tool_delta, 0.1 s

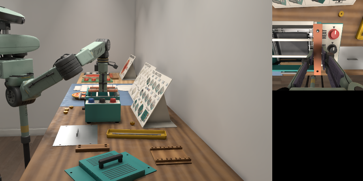R -184 289 1476, 0 100 0, 13 0 -99, 23. Base. Camera 473, 0 20 98, 100 -2 0

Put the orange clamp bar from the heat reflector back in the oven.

R499500502500500499490 B500500500
